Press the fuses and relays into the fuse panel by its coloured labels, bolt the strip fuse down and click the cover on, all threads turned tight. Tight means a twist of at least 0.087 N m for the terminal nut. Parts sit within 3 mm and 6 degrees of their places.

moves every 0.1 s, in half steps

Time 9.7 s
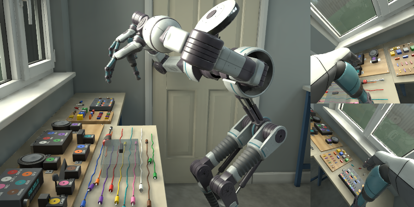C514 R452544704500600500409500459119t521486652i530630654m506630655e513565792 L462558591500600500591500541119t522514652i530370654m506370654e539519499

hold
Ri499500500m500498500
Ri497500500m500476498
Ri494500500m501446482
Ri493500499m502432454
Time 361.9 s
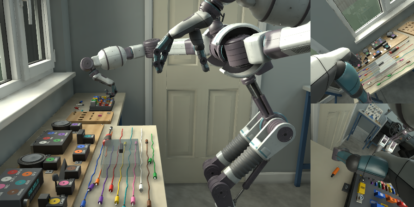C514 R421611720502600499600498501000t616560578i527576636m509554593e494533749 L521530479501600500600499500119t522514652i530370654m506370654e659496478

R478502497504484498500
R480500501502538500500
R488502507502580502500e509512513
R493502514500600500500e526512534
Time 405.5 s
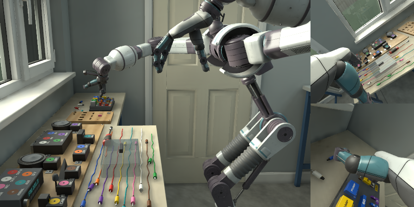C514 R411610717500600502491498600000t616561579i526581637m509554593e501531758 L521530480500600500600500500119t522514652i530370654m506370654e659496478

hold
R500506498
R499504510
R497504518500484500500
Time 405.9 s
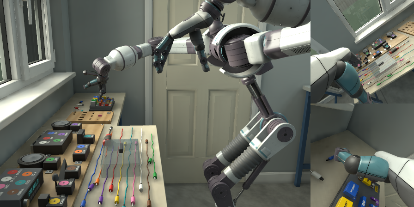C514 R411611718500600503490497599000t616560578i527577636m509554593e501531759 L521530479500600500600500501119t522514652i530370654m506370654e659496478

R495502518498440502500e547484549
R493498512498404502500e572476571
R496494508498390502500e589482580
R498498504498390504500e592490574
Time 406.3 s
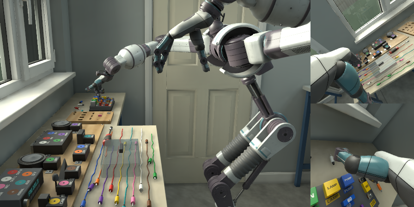C514 R410611721500600502429498570000t616560578i527576636m509554593e513528771 L521530480500600500600500500119t522514652i530370654m506370654e659496478

R496496502496394504500
R496498500496402504500
R496498500496416504500e552486533
R496498500496430502500
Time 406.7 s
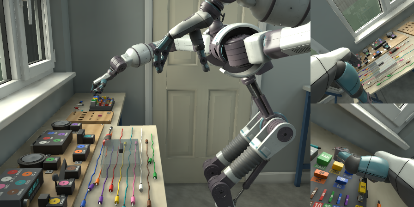C514 R410611720498600501400498509000t616560578i527576636m509554593e528526781 L521530480500600500600500500119t522514652i530370654m506370654e659496478

R496498500496438502500e523484513
R498500500496440502500
R496498502496446500500
R498500502498450500500
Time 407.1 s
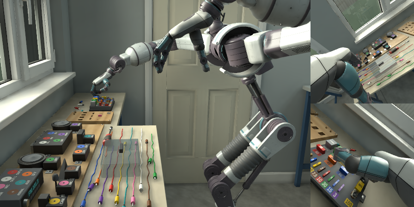C514 R409611720498600499406498467000t616560578i527576636m509554593e531524783 L521530479500600500600500500119t522514652i530370654m506370654e659496478

R496498500498450500500
R498498500498454500500
R508500506498470500500
R517502515498490500500
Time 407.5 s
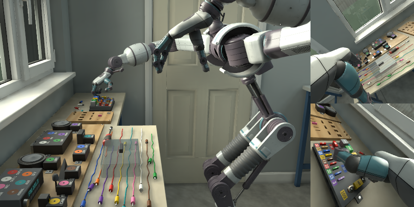C514 R410611721498600498418497443000t616560578i526577636m509554593e530526783 L521530479501600500600499500119t522514652i530370654m506370654e659496478

R515500513498516500500
R512504505500538498500
R510504501500548498500
R508506498500550500500e514514507
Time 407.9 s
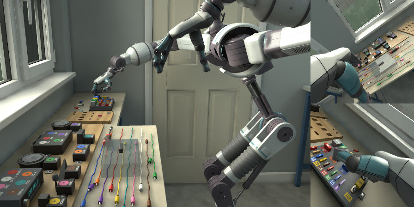C514 R412610721498600497406497466000t616560578i526581637m509554593e533524784 L521530479500600500600500501119t522514652i530370654m506370654e659496478

R508506498502552500500e514534507
R508506498502560500500e502538500
R506506496502566500500
R506506496502572500500
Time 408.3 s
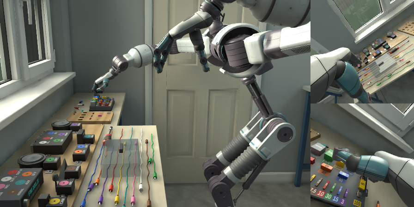C514 R412610720498600499401498510000t616561579i526582637m509554593e533531784 L521530479500600500600500500119t522514652i530370654m506370654e659496478

R506506494502582500500
R505506490502594500500e432514458
R503506486502602498500e412512440
R499506484504608498500e400516426
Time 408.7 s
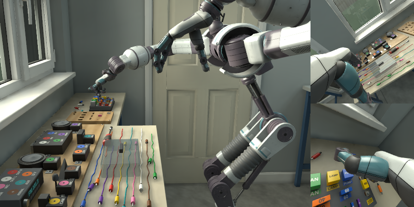C514 R413610719498600499431499572000t616560578i526581637m509554593e521533776 L521530480501600500600499500119t522514652i530370654m506370654e659496478

R497508484504612498500e397524413
R495506484504612498500e400526406
R494506494506580496500
R493504510
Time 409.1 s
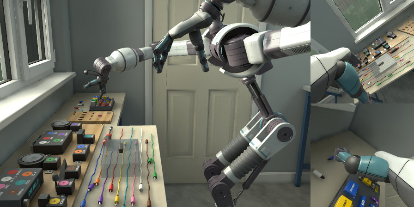C514 R411611718500600502490498599000t616560578i526578636m509554593e504538760 L521531479501600500600499500119t522514652i530370654m506370654e659496478

R497502516502474500500
R495500514500424502500
R495496512500396502500
R496496506500388502500
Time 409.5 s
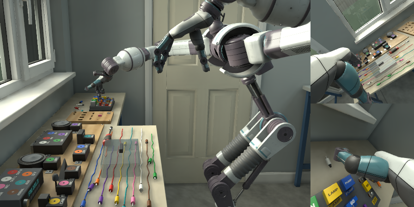C514 R410611721500600502438498578000t616560578i527576636m509554593e513536769 L521530480500600500600500500119t522514652i530370654m506370654e659496478

R496496502498390504500e590484570
R496498502496396504500
R496496502496406504500
R496498502496418504500e546484529
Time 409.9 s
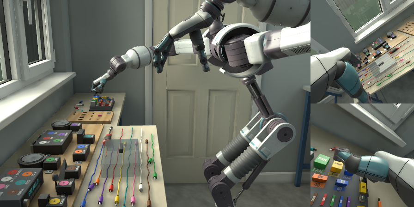C514 R410611720498600501401498516000t616560578i527576636m509554593e528534781 L521530480500600500600500500119t522514652i530370654m506370654e659496478

R496498500496426502500e527468518
R496498500496432502500e511458509
R496498500496440502500e502458502
R498498500496446500500
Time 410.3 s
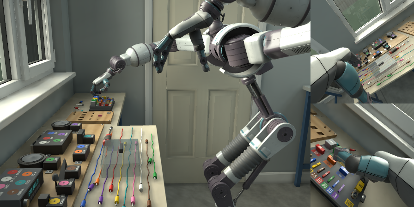C514 R409611720498600499405498468000t616560578i527576636m509554593e531526783 L521530479500600500600500500119t522514652i530370654m506370654e659496478

R498498500498450500500
R498500500498452500500e492506496
R504498506498466500500
R515500513
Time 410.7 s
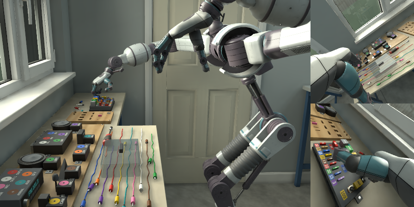C514 R410611721498600498418497442000t616560578i527576636m509554593e530527783 L521530480501600500600499500119t522514652i530370654m506370654e659496478

R517502513500514500500
R512504505500536500500
R510504501500548498500
R508506498500550498500e504486502
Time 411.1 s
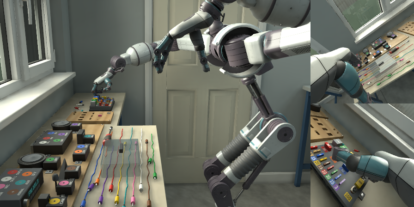C514 R412610721498600498406497465000t616560578i526582637m509554593e533525784 L521530479500600500600500501119t522514652i530370654m506370654e659496478

R508506498500552500500e500492500
R508506498500556500500e496500498
R508506498500560500500e488508493
R506506496502562500500e483508491
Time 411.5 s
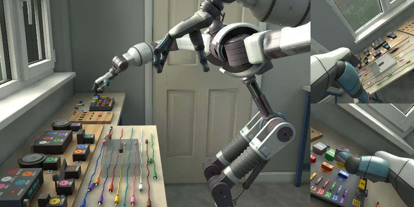C514 R412610720498600498400498506000t616560578i526582637m509554593e532524784 L521530479500600500600500500119t522514652i530370654m506370654e659496478

R506506494502570500500
R504506492502584500500e444504466
R505506490502598498500e423504449
R501506484504606498500e406510432
